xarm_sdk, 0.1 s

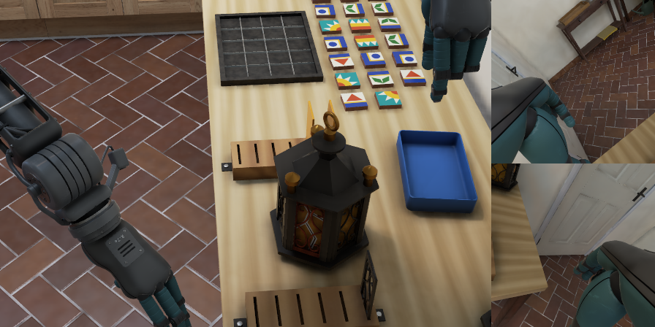R 265 -260 1005, 1 0 -100, 98 17 1, 96, tips 15 -12 123, 21 106 124, 4 106 125, -13 107 122. L 402 78 1297, 0 1 -100, -73 69 0, 30, tips 15 -16 124, 15 -78 125, 6 -44 75, -10 -40 66. Base. Camera 733 -498 1752, -55 47 -69, 65 76 0
right.set_servo_cartesian([264.9, -259.9, 1005.4, 179.5, -0.1, 99.9])
right.set_gripper_position(850)
right.move_thumb(14.9, -12.0, 123.1)
right.move_index(21.1, 105.7, 124.2)
right.move_middle(3.9, 106.3, 125.3)
right.move_ring(-12.6, 106.7, 121.6)
left.set_servo_cartesian([402.1, 78.4, 1297.1, 180.0, 0.4, -133.3])
left.set_gripper_position(264)
left.move_thumb(15.2, -15.8, 124.0)
left.move_index(15.5, -77.6, 124.8)
left.move_middle(6.2, -43.5, 74.6)
left.move_ring(-9.9, -40.2, 66.4)
base.move(0.0, 0.0, 0.0)

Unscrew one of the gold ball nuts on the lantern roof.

right.set_servo_cartesian([265.0, -259.7, 1005.3, 179.5, -0.1, 99.9])
left.set_servo_cartesian([392.3, 77.7, 1284.1, 180.0, 0.4, -142.8])
left.set_gripper_position(272)
left.move_thumb(15.2, -14.9, 124.0)
left.move_index(15.4, -78.3, 124.8)
left.move_middle(6.2, -43.1, 73.9)
left.move_ring(-9.9, -40.2, 66.6)
base.move(-0.2, -0.2, 0.0)
